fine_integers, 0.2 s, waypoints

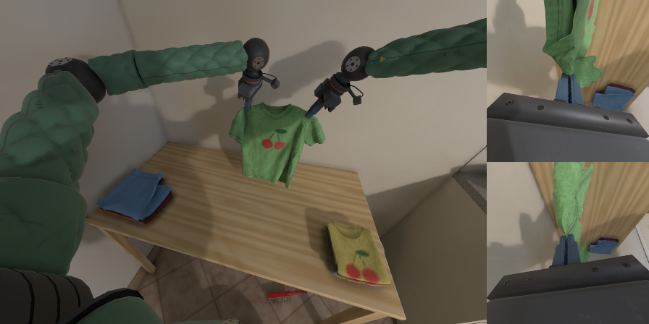R 810 -71 1258, 18 44 -88, -97 -7 -23, 2. L 813 174 1260, 30 17 -94, -93 26 -25, 2. Base. Camera 148 21 1555, 73 19 -66, 25 -97 0
80993,-7143,125769,-19977,17603,2233,242,81288,17417,125976,-17288,21996,-729,244,0,0,0

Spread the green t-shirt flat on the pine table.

82367,-7057,125347,-21340,16744,2750,0,82572,17430,125701,-16354,23024,-408,0,-5,3,3
